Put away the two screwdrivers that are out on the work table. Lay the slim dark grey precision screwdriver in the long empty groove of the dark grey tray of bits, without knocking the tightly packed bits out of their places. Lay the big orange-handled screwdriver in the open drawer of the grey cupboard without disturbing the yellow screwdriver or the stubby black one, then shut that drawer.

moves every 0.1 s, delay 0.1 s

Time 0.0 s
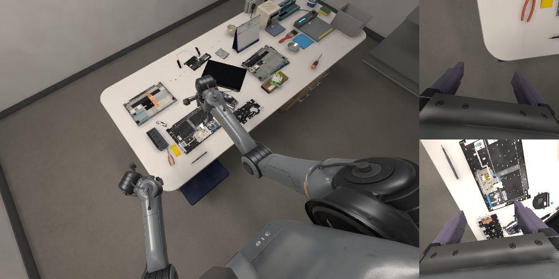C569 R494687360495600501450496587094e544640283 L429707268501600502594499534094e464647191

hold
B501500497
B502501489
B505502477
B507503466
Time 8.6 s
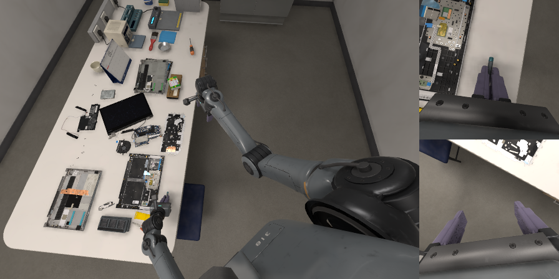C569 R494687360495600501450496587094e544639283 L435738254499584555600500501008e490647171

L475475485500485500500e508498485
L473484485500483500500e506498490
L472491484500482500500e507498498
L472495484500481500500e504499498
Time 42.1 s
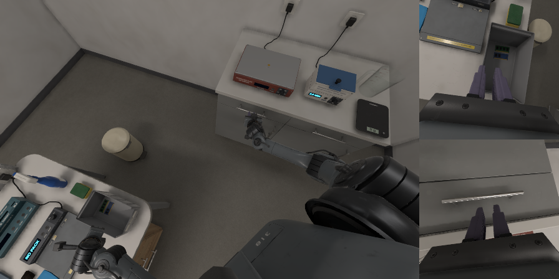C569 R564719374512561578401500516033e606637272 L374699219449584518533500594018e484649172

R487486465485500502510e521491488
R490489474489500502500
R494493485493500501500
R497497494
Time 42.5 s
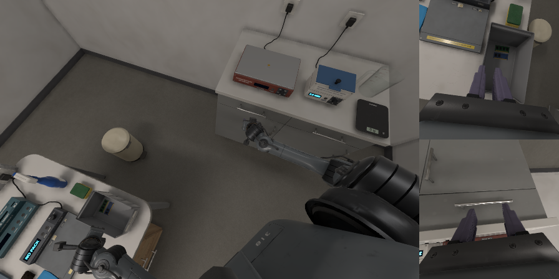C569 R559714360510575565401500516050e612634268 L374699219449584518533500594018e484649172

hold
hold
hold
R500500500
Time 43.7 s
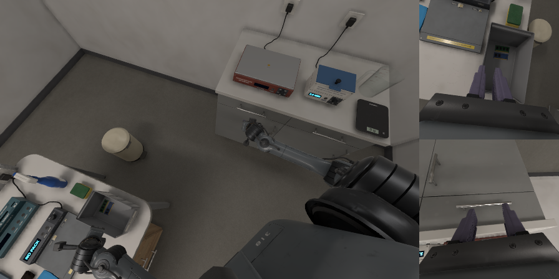C569 R559713359510576564401500516050e612634268 L374699219449584518533500594018e484649172

done
